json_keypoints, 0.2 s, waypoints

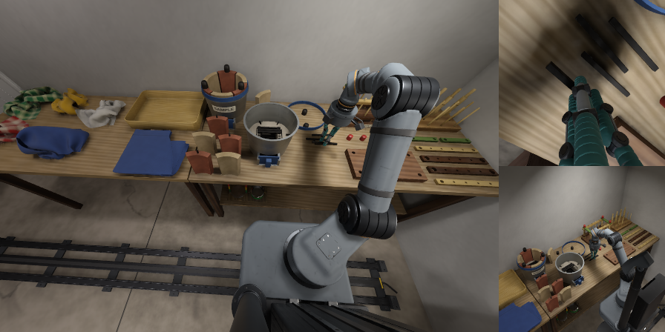R 568 -162 62, 1 0 -100, 100 -5 1, 16. Base. Camera 10 172 674, 54 3 -84, 6 -100 0
{"arm": {"points": [567.3, -162.3, 181.5, 550.2, -161.6, 61.4, 585.7, -163.3, 61.6]}, "base": [0.0, 0.0, 0.000]}

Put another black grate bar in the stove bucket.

{"arm": {"points": [568.0, -153.7, 230.5, 558.5, -153.5, 110.4, 578.5, -154.5, 110.5]}, "base": [0.0, -0.2, 0.000]}
